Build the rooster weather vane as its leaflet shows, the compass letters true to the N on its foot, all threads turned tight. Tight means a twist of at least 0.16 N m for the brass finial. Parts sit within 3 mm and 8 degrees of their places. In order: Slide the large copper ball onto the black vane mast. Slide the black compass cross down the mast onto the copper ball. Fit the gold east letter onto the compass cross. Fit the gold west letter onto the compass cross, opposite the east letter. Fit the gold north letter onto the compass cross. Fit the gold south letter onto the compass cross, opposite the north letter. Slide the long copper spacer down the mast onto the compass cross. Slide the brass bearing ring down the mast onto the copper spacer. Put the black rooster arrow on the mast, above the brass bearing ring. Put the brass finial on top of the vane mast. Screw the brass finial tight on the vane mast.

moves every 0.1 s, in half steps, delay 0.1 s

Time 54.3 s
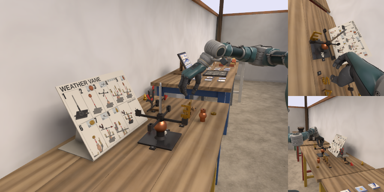C516 R553564480493599516403497475026t515526624i524567625m507567625r490540566l479539560e650528515

R512514548510536499500
R513516550510536499500
R513518552510536499500e508498500
R513520552510538499500
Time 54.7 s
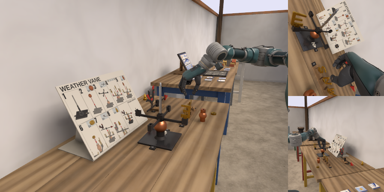C516 R556568492499597524400498502026t515526624i524567625m507567625r490540566l479539560e654528516

R512524555510538498500
R512528557510536498500
R512530557508532498500
R514530554508528498500
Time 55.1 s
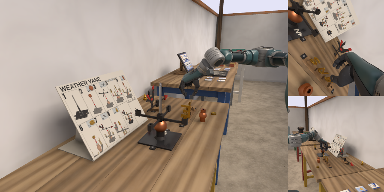C516 R559574505508595529404499529026t515526624i524567625m507567625r490540566l479539560e654530516

R512524547505522497500
R510516532503516497500
R506506517
hold
